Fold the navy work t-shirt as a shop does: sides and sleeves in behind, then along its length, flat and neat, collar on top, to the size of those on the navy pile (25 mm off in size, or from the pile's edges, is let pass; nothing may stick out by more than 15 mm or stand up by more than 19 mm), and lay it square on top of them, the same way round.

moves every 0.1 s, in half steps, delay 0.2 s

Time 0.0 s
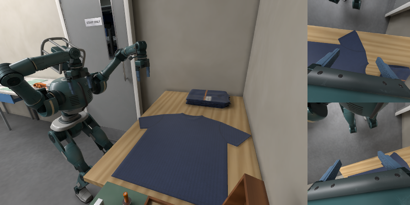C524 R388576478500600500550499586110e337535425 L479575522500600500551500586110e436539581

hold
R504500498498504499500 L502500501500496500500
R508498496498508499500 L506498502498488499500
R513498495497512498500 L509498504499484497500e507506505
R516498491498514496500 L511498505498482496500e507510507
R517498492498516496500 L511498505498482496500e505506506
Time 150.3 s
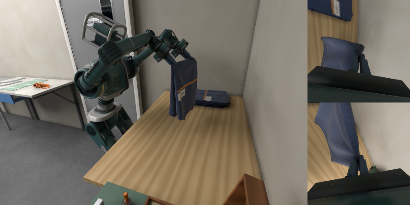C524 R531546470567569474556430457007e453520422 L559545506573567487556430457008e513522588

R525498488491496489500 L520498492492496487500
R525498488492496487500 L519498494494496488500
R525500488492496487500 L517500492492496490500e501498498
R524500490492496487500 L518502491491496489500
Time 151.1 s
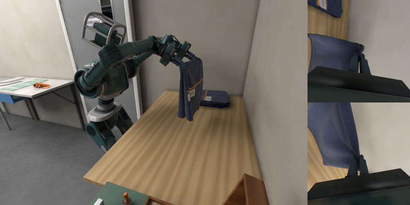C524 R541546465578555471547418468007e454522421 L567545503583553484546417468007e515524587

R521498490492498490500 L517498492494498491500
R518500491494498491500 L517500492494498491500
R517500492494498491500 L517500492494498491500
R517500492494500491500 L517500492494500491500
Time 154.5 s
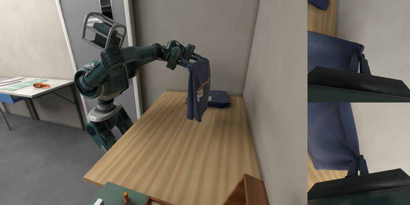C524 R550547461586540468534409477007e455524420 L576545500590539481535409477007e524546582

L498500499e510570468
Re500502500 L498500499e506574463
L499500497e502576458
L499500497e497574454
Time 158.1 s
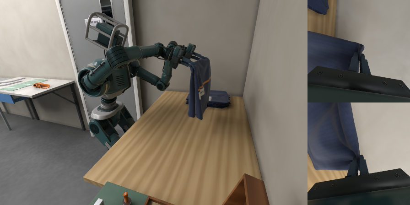C524 R555546471586540470535409478007e463524430 L580545510591538483534409478007e515594546

B505533511
B505536511
B506537512
B506539512
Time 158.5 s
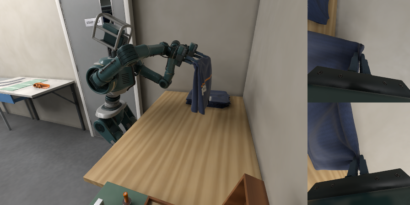C524 R564546487587540472535409479007e473524443 L588545526591538485535409479007e522594561

B506539513
B506539512
B506538512
B506537512
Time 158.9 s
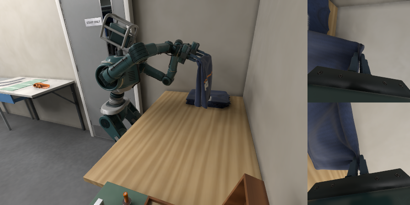C524 R575546509588540476536409480007e484524460 L597545549592538489536409481007e529594579

B505535512
B505533511
B504530510
B504527508
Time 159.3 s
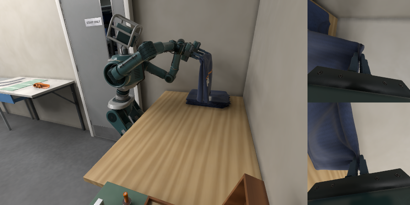C524 R583546527589540479537409482007e494524475 L604545569592538492536409482007e535594596

B504524507
B504520506
B503515505
B501511504
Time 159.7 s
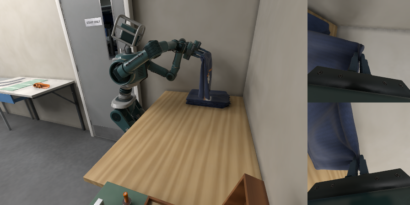C524 R588546539590540481537409482007e501524486 L608545580592538494537409482007e539594607

B500506502
hold
hold
hold
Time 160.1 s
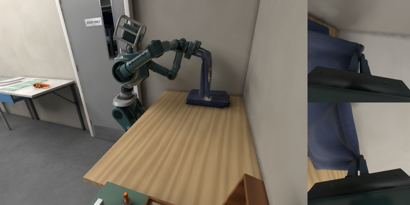C524 R590546544590540482537409483007e503524489 L609545586592538495537409483007e539594611

hold
hold
hold
hold
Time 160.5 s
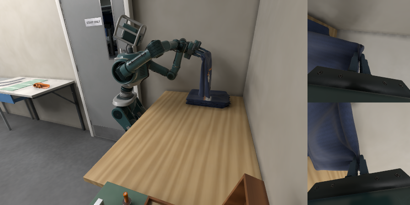C524 R590546544590540482537409483007e503524489 L609545585592538495537409483007e539594611

hold
hold
hold
hold
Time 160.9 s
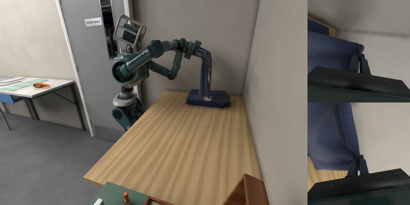C524 R590546544590540482537409483007e503524489 L609545585592538495537409483007e539594611

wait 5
R506500502 L506500502
R513500502499500497500 L512500504
R519500504 L518500505498500499500
R519500504499498497500 L519500504
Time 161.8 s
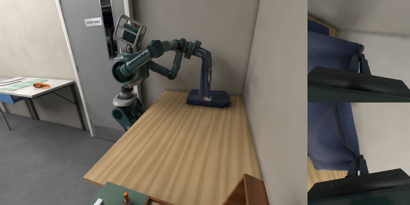C524 R591546544590540482537409483007e503524489 L610545586592538495537409483007e540593611

R521498505 L519500504499500497500
R521500505499498497500 L521498505498498496500
R523500506 L522500508
R524500504498498496500 L523500506
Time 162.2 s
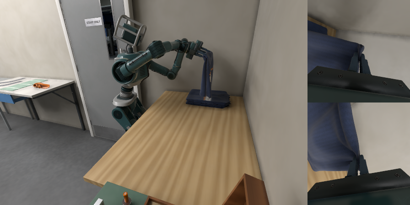C524 R596546545591538482536408483007e505525491 L615545586593537495536408484007e540593612

R524500504 L524500504499500497500
R525500505499498497500 L525498505
R528498505499498497500 L525500505499500497500
R528498502499498497500 L527500504498500496500
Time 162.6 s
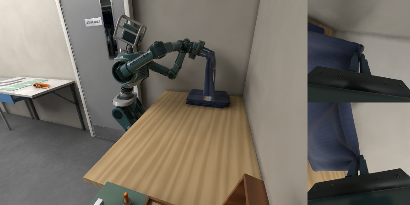C524 R601547546592537483534407484007e507527494 L620545588593536495535407484007e541592613

R528500505499496497500 L527500504498498496500
R528500505498496496500 L528500505
R529500503 L528500505499500497500
R529500503499498497500 L529500503498500496500
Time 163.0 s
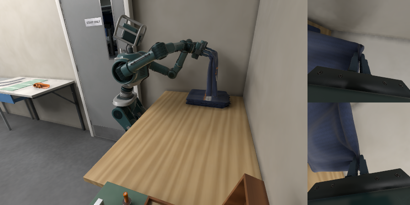C524 R606546546592535485533407485007e509529496 L625545588594534495533407485007e542591614

R532500503501498496500 L529500503
R530500502501498496500 L530500502498500496500
R530500502498498496500 L530500502
R530498502498498496500 L530500502499500497500
